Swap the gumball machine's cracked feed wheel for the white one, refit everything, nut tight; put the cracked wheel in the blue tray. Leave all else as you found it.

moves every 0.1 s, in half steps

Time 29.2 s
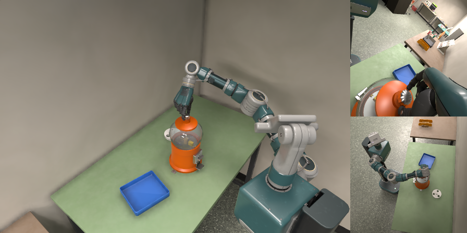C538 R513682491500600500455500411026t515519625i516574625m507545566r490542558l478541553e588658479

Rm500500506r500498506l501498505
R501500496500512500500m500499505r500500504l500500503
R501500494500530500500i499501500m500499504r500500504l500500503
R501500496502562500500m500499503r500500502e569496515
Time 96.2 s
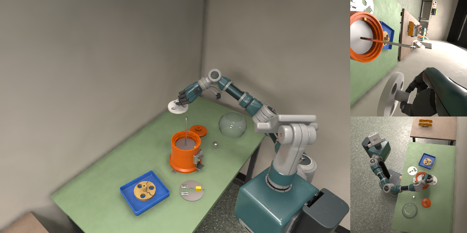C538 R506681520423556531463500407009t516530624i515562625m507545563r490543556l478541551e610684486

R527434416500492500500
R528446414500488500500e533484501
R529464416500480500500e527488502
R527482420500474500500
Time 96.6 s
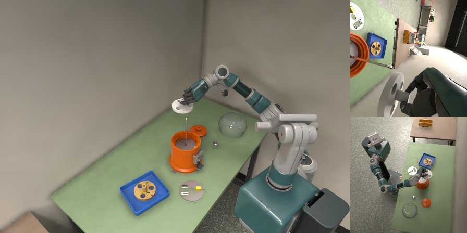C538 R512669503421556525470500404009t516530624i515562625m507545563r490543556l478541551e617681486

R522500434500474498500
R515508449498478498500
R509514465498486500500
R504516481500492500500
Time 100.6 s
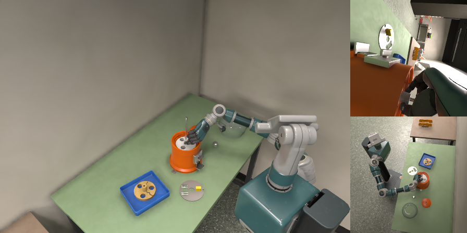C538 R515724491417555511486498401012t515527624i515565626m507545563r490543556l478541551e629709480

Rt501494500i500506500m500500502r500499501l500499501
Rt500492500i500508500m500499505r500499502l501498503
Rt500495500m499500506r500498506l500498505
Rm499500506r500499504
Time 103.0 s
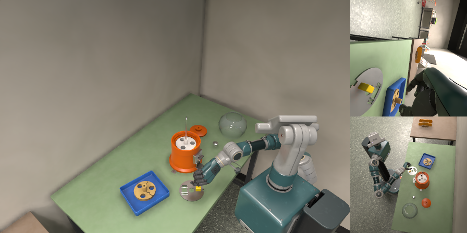C538 R522739438423558525468500405018t515523624i515570625m506544574r490540566l479539560e641712476

R526564480502484498500
R536538498502478498500
R543514511501472496500
R544494523499470496500e536462498
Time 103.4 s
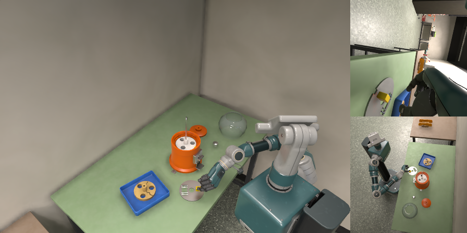C538 R530746438421560513484501401018t515523624i515570625m506544574r490540566l479539560e647709474

R538486522500472498500e530474495
R527484519500478500500e521484495
R517488511500484500500
R509494504
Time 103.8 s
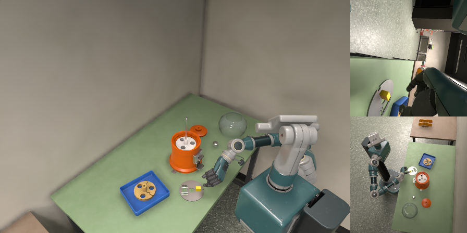C538 R535743441420560501498500400018t515523624i515570625m506544574r490540566l479539560e651705474

R502498500
hold
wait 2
R497506497
R493512497
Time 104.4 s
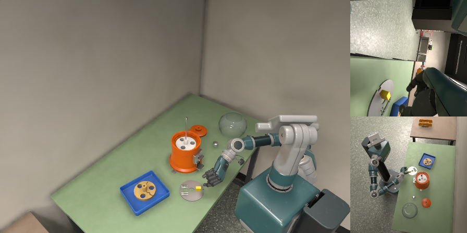C538 R535744441420560501498500400018t515523624i515570625m506544574r490540566l479539560e651706474

R485524497500502498500
R479534496
R475544497500502500500
R475546497
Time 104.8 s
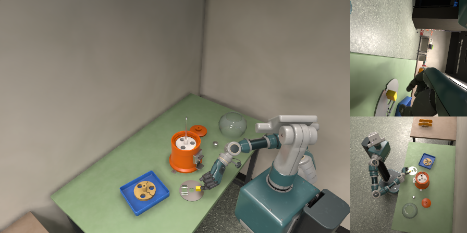C538 R531750441420560502497500400018t515523624i515570625m506544574r490540566l479539560e647710474

R477542497502502500500
R481532496
R487520497
R491512498
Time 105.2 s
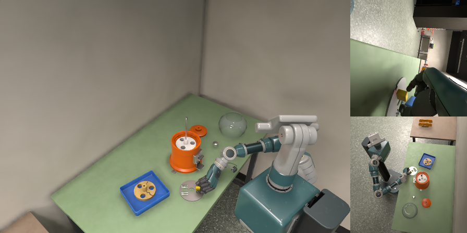C538 R527757441420561503497500400018t515523624i515570625m506544574r490540566l479539560e643714474

hold
hold
hold
Rt500506500i500495500
hold
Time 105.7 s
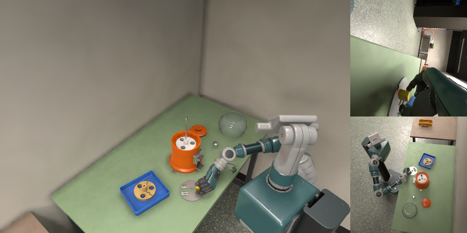C538 R527758441420561503496500400017t515525625i515569625m506544574r490540566l479539560e643714474

Rt500505500i500495500
Rt500505500i500495500
Rt500504500i500495500
Rt500505500i501494500
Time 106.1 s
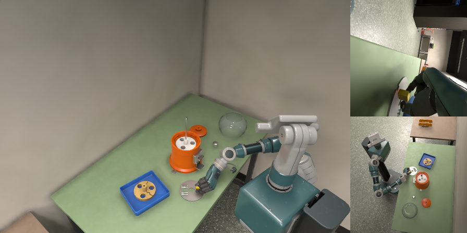C538 R527758441420561503496500400006t515532625i515562626m506544574r490540566l479539560e643714474

Rt500505500i501494500
Rt500505500
R500500498t501509497i502490497m500500499r500500499l500500499
Rt502520492i503480491m500500497r500500497l500500497
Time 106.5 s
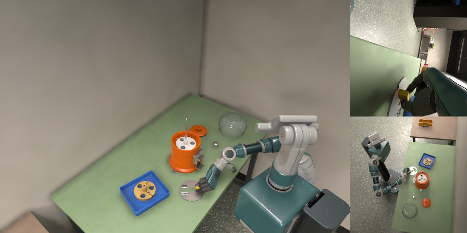C538 R527758441420560503496500400002t515534625i516559626m506544573r490540565l478539559e643714474

Rt503527487i505472486l501500497
Ri505474487m500500497r500500497
Rt503528488i505473487m500500497r500500497l501501498
Rm500500497l501500498
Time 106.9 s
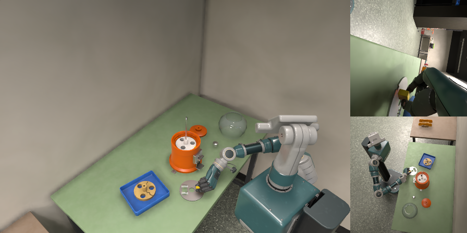C538 R527758441420560503496500400001t516535624i517558625m506544569r490540561l479540556e643714474

Rm500500497r500500497l500500498
Rm500500497l500500498
Rm500500497r500501497l500500498
R499496496
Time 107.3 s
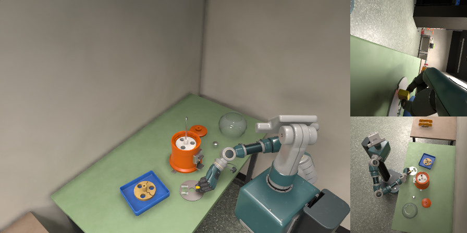C538 R527758441420560503496500400001t516535624i517558625m506544566r491541558l479540553e643714474

R499488496m500500497l500501498
R500474498m500501498r499501498
R500458498e506476509
R500444498e505470511
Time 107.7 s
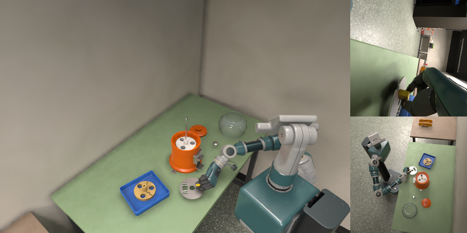C538 R527752441420560503496500400001t515535624i517558625m506545563r490542556l478541551e643712475

R500432498m500500499r500502499l500501499e505468511
R500428498e505468511
R500424498
R500426498
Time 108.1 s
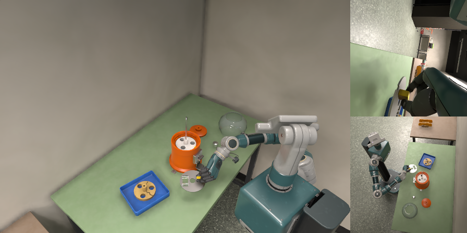C538 R527739441420560503496500400001t515535624i517558625m506545563r490543556l478542551e643706477

R500424498
R495420505500504500500
R491416514500506500500
R487410525500510500500e494458511
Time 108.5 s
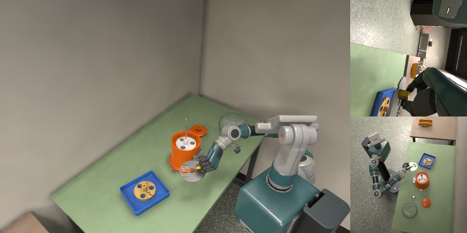C538 R526721444421561505494500400001t515535624i517558625m506545563r490543556l478542551e642700479

R485402534500512500500e492454512
R482396541500516502500t504528488e490452510
R483396543502520502500
R484396547502526500500
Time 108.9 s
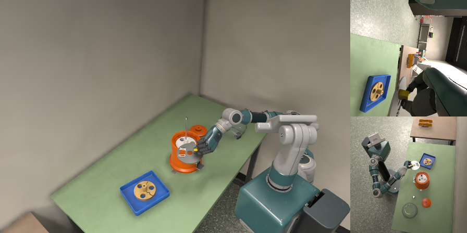C538 R523700453422560515481500402001t516535624i517558625m506545563r490543556l478542551e640690482

R486398548500532500500
R487400554500536500500e497446505
R490406557500538500500e498442500
R490416566502538500500
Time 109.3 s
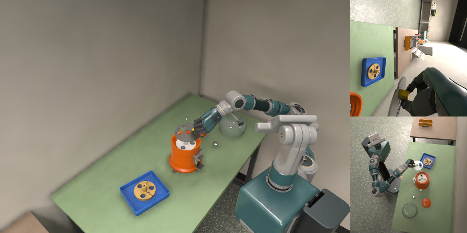C538 R521680466428561533458500409001t516535624i517558625m506545563r490543556l478542551e638679483

R490430576502536502500
R491454580502530502500
R494484573500524502500
R496520556500518500500
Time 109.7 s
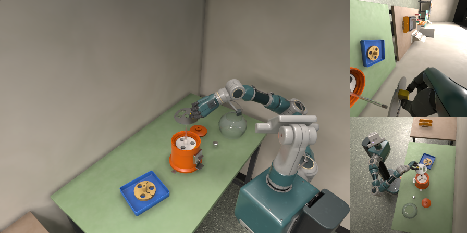C538 R520673482436560547441500419001t516535624i517558625m506545563r490543556l478542551e637674483

R498550535502512500500
R498572517e520526496
R498586502500502502500e525532494
R502594498e525534492
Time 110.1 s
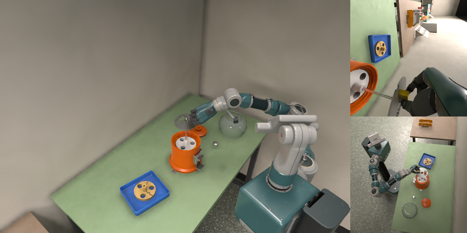C538 R520688486438560550437500422001t516535624i517558625m506545563r490543556l478542551e640679482

R501598496
R499592496
R499580494
R499562494t505528488
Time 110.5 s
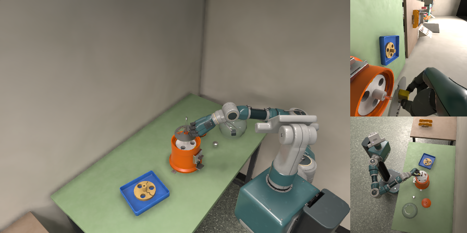C538 R520706486438560550437500422001t516535624i517558625m506545563r490543556l478542551e643686481

R501542496
R501524496
hold
hold
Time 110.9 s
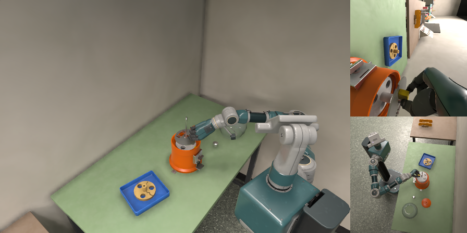C538 R520711486438560550437500422001t516535624i517558625m506545563r490543556l478542551e644688480

hold
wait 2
R497498497
hold
hold
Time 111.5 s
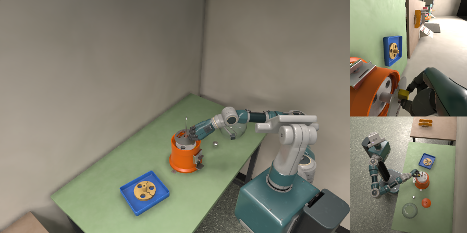C538 R519711486438560550437500422001t516535624i517558625m506545563r490543556l478542551e643688481

hold
R500500498
R500502498502500502500
R500508500503498503500
R502512500501498506500
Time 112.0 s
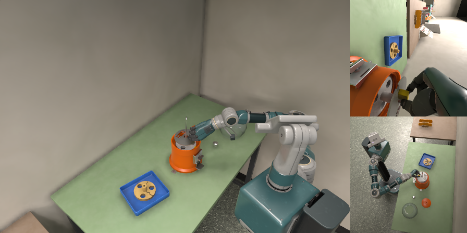C538 R520712486436559550438500422001t516535624i517558625m506545563r490543556l478542551e644689480

R502516500501498506500
R502518498503498505500
R499522496
R499524496500500502500
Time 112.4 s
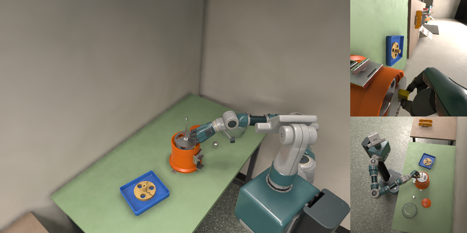C538 R520716487434556550439499421001t516535624i517558625m506545563r490543556l478542551e645691480

R499524496
R499522496
R499518496
R499516496
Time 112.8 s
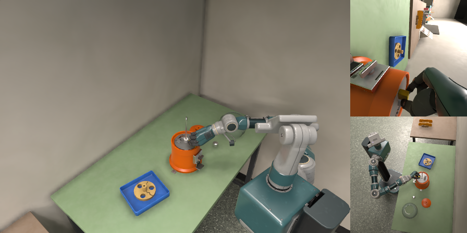C538 R520721487434556550439499421001t516535624i517558625m506545563r490543556l478542551e646693479

R499512496
R499508496
R499506496
hold
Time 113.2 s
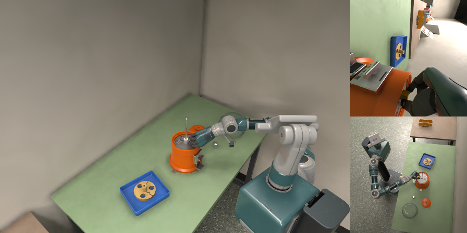C538 R520723487434556550439499421001t516535624i517558625m506545563r490543556l478542551e646694479

R499502496
hold
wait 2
Rt502515495i501486495
Rt501500500i500499500
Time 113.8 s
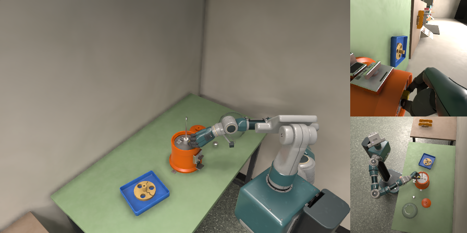C538 R520723487434556550439499421002t516535624i516558626m506545563r490543556l478542551e646694479

Rt500499500i500501500
Rt500499500i501501500
Rt500499500i500501500
Rt500498500i500502500
Rt500492499i499508499m500499504r500498504l500499503
Rt499493500
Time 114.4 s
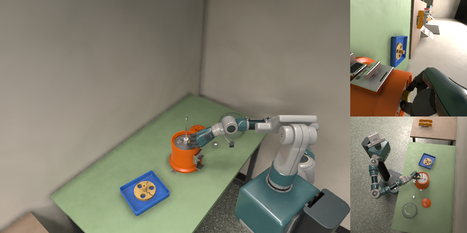C538 R520723487434556550439499421009t516530624i516563626m506544563r490543557l478541551e646694479

Ri499505500m500499508r500498507l501498506
Rm500499507l501499503
R501496496m500500503r500500504
R503490493m500500502r500500502l500500502
